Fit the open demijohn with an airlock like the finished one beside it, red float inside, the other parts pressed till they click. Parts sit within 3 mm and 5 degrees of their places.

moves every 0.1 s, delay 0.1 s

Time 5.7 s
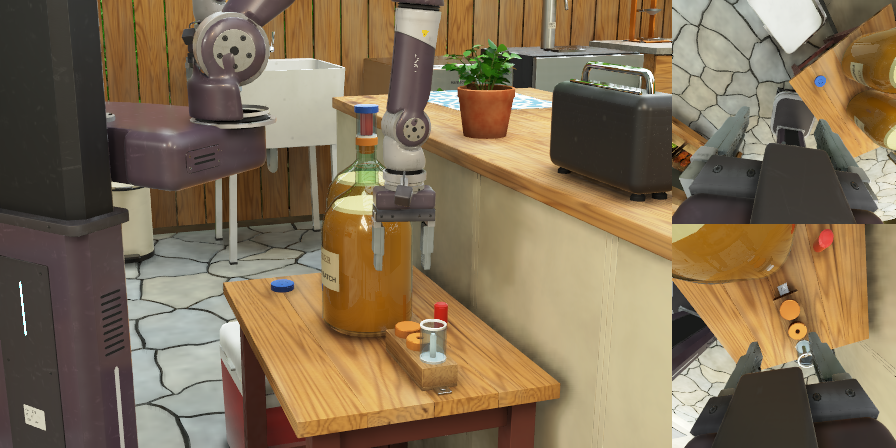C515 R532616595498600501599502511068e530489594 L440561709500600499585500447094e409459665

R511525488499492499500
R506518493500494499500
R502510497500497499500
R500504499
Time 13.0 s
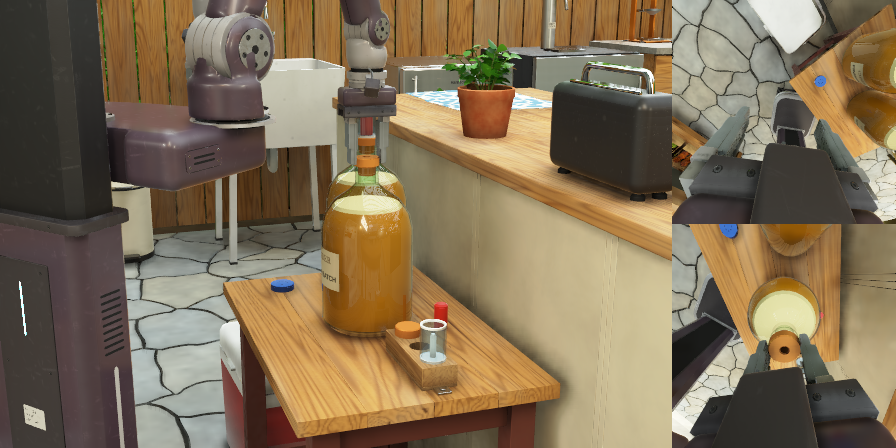C515 R517579639500600500597500525044e495460614 L440561709500600499585500447094e409459665

R499510499
R499511499
hold
hold
R499507499
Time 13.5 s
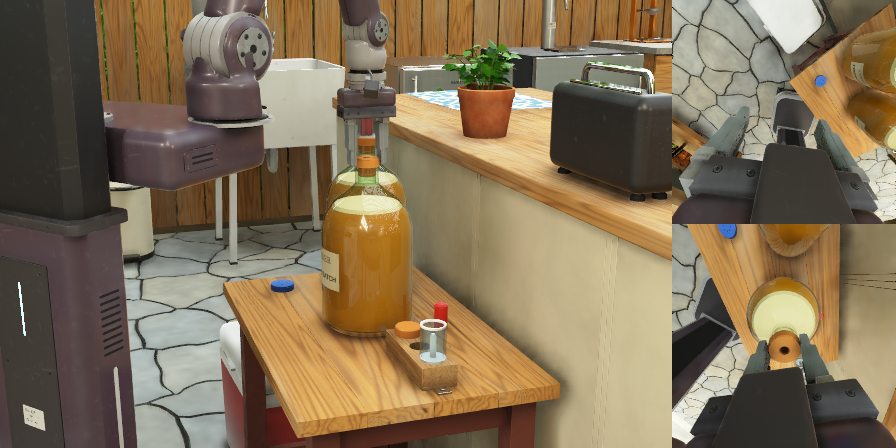C515 R517579639501600501597499525044e495460614 L439561708500600499585500447094e409459666

R499503499
R499500499
R499498499
hold
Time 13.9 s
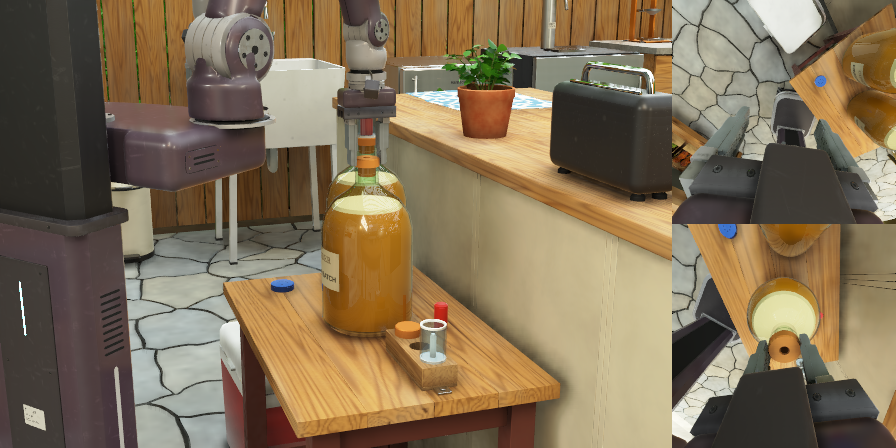C515 R517579639500600500597500525044e494460613 L440562709500600499585500447094e409459665

hold
R499498499499500501521
hold
hold
hold
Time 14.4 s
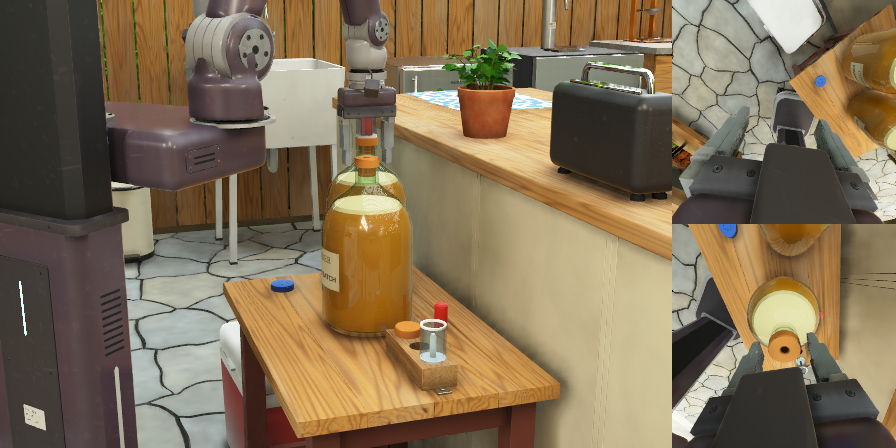C515 R517578639500600500597500525065e494460614 L440561709500600499585500447094e409459665

R500495499
R500489498
R502489490
R505496476
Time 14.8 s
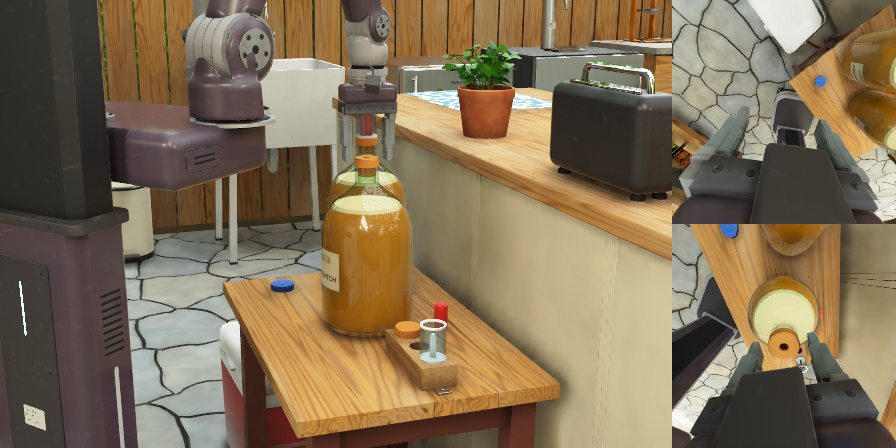C515 R517576638499600500597501525065e493459612 L440561709500600499585500447094e409459665

R509506465
R512515460
R513521458
R513525458
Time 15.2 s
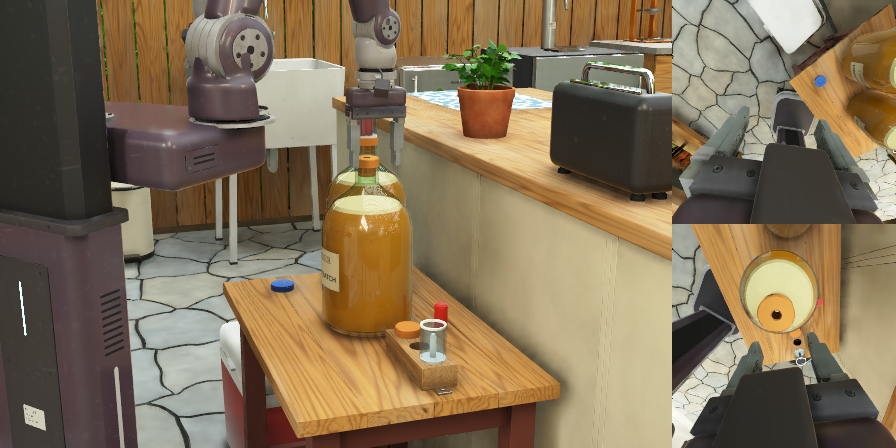C515 R521578625499600500597501525065e497458606 L440561709500600499585500447094e409459665

R514528459
R514529460500499499500
R514530461
R514531462
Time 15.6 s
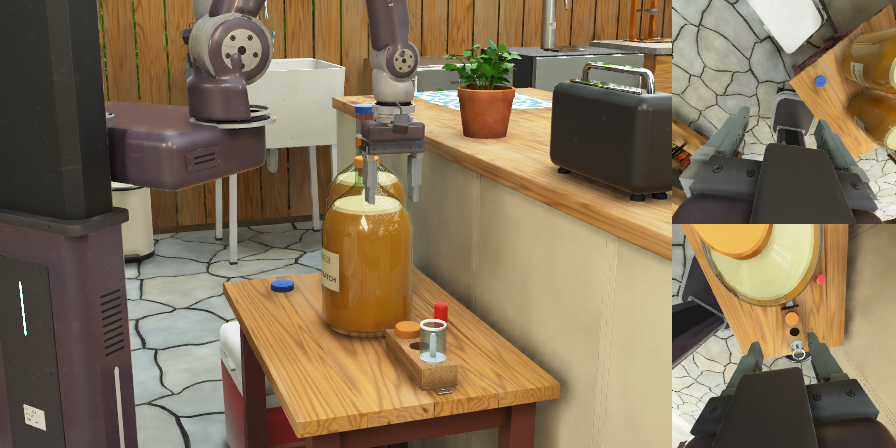C515 R528591607499600500597501525065e511466599 L440561709500600499585500447094e409459665

R514531462
R514532463
R515533464
R515532466
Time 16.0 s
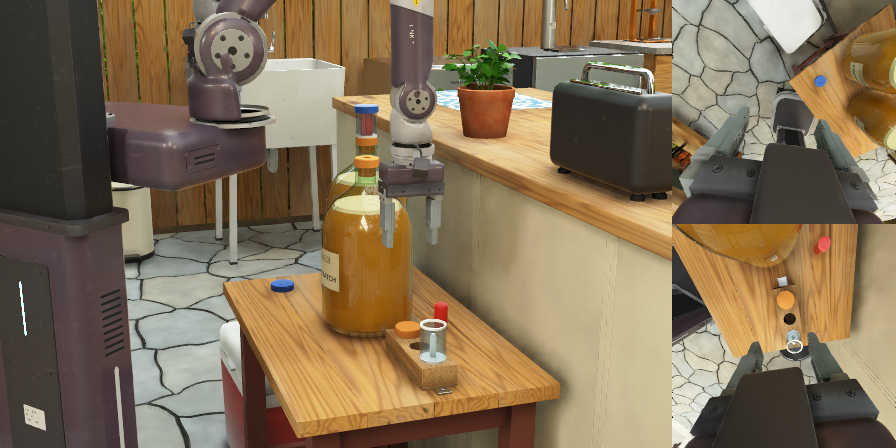C515 R535607588499600500597501525065e527482586 L440561709500600499585500447094e409459665

R514530470
R512528476
R509523483
R506517489
